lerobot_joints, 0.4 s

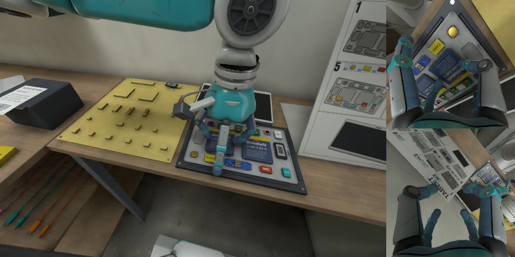R joints 117 52 -84 98 110 -102 -23, 441 -182 382, 10 -26 -96, 1 97 -26, 60, tips 0 -37 123, 36 0 123, 0 36 123, -36 0 123. L joints 69 19 -78 96 68 -85 -1, 366 5 26, 0 -1 -100, 1 100 -1, 44, tips 0 28 123, 80 0 119, 0 -29 122, -80 0 120. Torso joints 428. Base. Head 13 46. Camera 156 18 258, 68 16 -72, 22 -97 0
{"right_j1.pos": 117.2, "right_j2.pos": 52.4, "right_j3.pos": -84.5, "right_j4.pos": 97.7, "right_j5.pos": 109.6, "right_j6.pos": -102.2, "right_j7.pos": -22.6, "right_grip.pos": 47, "right_thumb_x.pos": 0.0, "right_thumb_y.pos": -36.8, "right_thumb_z.pos": 123.0, "right_index_x.pos": 36.4, "right_index_y.pos": 0.0, "right_index_z.pos": 122.7, "right_middle_x.pos": 0.0, "right_middle_y.pos": 36.4, "right_middle_z.pos": 122.7, "right_ring_x.pos": -36.4, "right_ring_y.pos": 0.0, "right_ring_z.pos": 122.7, "left_j1.pos": 68.7, "left_j2.pos": 18.8, "left_j3.pos": -78.4, "left_j4.pos": 95.5, "left_j5.pos": 67.6, "left_j6.pos": -84.6, "left_j7.pos": -1.1, "left_grip.pos": 35, "left_thumb_x.pos": 0.0, "left_thumb_y.pos": 28.1, "left_thumb_z.pos": 122.6, "left_index_x.pos": 80.1, "left_index_y.pos": 0.0, "left_index_z.pos": 119.3, "left_middle_x.pos": 0.0, "left_middle_y.pos": -29.0, "left_middle_z.pos": 122.5, "left_ring_x.pos": -80.0, "left_ring_y.pos": 0.0, "left_ring_z.pos": 120.2, "t1.pos": 428.4, "forward.pos": 0.0, "left.pos": 0.0, "turn_left.pos": 0.0, "pan.pos": 13.0, "tilt.pos": 45.7}

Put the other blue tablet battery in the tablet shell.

{"right_j1.pos": 117.2, "right_j2.pos": 52.4, "right_j3.pos": -84.5, "right_j4.pos": 97.7, "right_j5.pos": 109.6, "right_j6.pos": -102.2, "right_j7.pos": -22.6, "right_grip.pos": 47, "right_thumb_x.pos": 0.0, "right_thumb_y.pos": -36.4, "right_thumb_z.pos": 122.6, "right_index_x.pos": 36.8, "right_index_y.pos": 0.0, "right_index_z.pos": 122.8, "right_middle_x.pos": 0.0, "right_middle_y.pos": 36.8, "right_middle_z.pos": 122.8, "right_ring_x.pos": -36.8, "right_ring_y.pos": 0.0, "right_ring_z.pos": 122.8, "left_j1.pos": 68.4, "left_j2.pos": 18.8, "left_j3.pos": -78.6, "left_j4.pos": 95.3, "left_j5.pos": 67.3, "left_j6.pos": -84.3, "left_j7.pos": -1.3, "left_grip.pos": 23, "left_thumb_x.pos": 0.0, "left_thumb_y.pos": 24.0, "left_thumb_z.pos": 121.3, "left_index_x.pos": 79.8, "left_index_y.pos": 0.0, "left_index_z.pos": 119.4, "left_middle_x.pos": 0.0, "left_middle_y.pos": -21.6, "left_middle_z.pos": 120.3, "left_ring_x.pos": -79.9, "left_ring_y.pos": 0.0, "left_ring_z.pos": 120.3, "t1.pos": 428.4, "forward.pos": 0.0, "left.pos": 0.0, "turn_left.pos": 0.0, "pan.pos": 12.8, "tilt.pos": 45.6}
